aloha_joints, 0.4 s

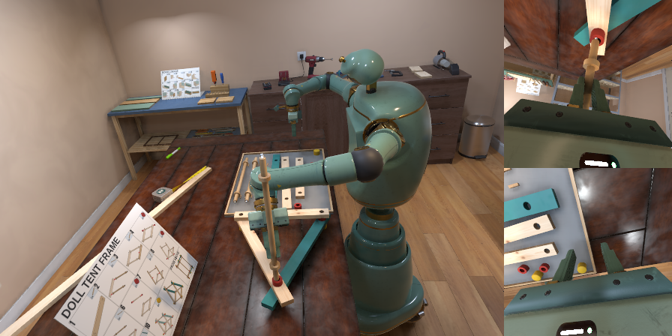R joints 104 74 -94 125 -123 112 14, 379 -329 123, 0 0 -100, 0 -100 0, 48. L joints 139 67 -144 91 -156 119 -102, 434 626 172, -12 70 -70, -98 -18 -1, 14. Torso joints 340. Base. Camera 338 1314 825, 15 -87 -48, -99 -11 -12
[2.420, 1.173, -2.518, 1.585, -2.715, 2.070, -1.783, 0.13, 1.816, 1.295, -1.636, 2.184, -2.146, 1.950, 0.252, 0.43, 0.340, 0.000, 0.000, 0.000]

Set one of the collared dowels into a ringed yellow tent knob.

[2.386, 1.175, -2.507, 1.584, -2.710, 2.047, -1.754, 0.00, 1.816, 1.295, -1.636, 2.184, -2.146, 1.950, 0.252, 0.43, 0.340, 0.000, 0.000, 0.000]
